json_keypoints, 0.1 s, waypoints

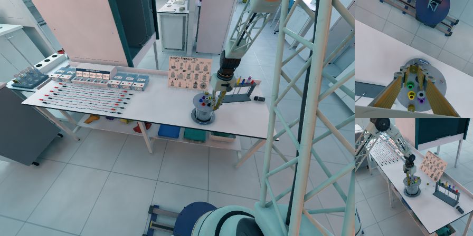R 747 72 203, 0 0 -100, -31 95 0, 27. Base. Camera 55 223 865, 62 11 -78, 18 -98 0
{"arm": {"points": [747.5, 72.4, 322.7, 754.7, 49.7, 202.8, 740.1, 94.1, 202.6]}, "base": [0.0, 0.0, 0.000]}

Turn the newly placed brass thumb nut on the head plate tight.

{"arm": {"points": [747.5, 72.3, 323.3, 760.5, 45.8, 203.4, 734.4, 97.7, 203.2]}, "base": [0.0, -0.5, 0.000]}
